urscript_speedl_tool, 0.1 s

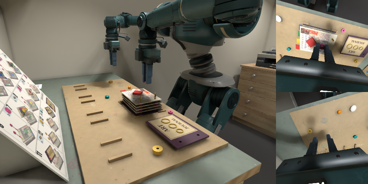R -138 153 944, -1 100 0, 45 0 -90, 30. L 34 169 639, -1 100 0, 44 1 -90, 16. Base. Camera 1097, 0 32 95, 100 1 0

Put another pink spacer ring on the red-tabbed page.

speedl(in_tool([0.000, 0.000, 0.000, 0.00, 0.00, 0.00]), a=5) # right
rq_move(185) # right
speedl(in_tool([-0.145, 0.111, 0.006, 0.00, 0.00, 0.00]), a=5) # left
rq_move(226) # left
set_base([0.000, 0.000, 0.00])
